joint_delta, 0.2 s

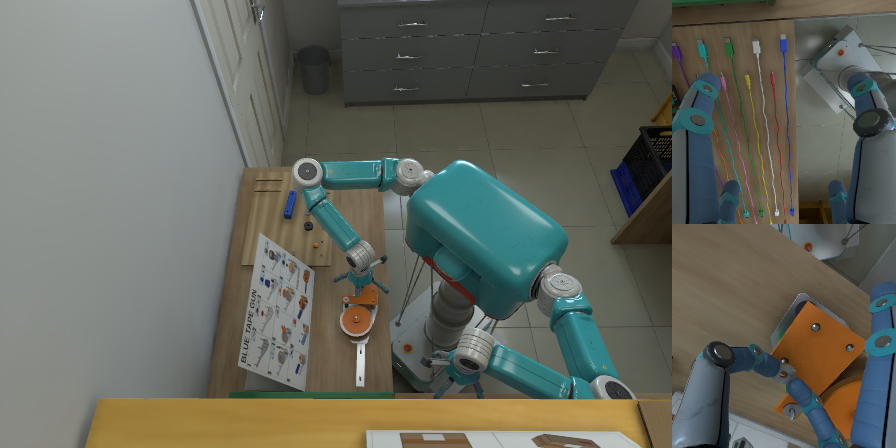R joints 91 60 -93 132 87 -71 56, 327 -189 78, -1 0 -100, 83 56 0, 14, tips 0 -14 111, 87 0 116, 0 13 111, -87 0 116. L joints 100 70 -65 112 -65 101 -23, 390 234 305, 0 0 -100, 0 -100 0, 126, tips 0 73 123, 73 0 123, 0 -73 123, -73 0 123. Torso joints 405. Camera 773 310 1476, -33 -44 -83, -75 66 -5

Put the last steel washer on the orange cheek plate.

R495495497497493502502486t500503498i500500500m500495497r500500500
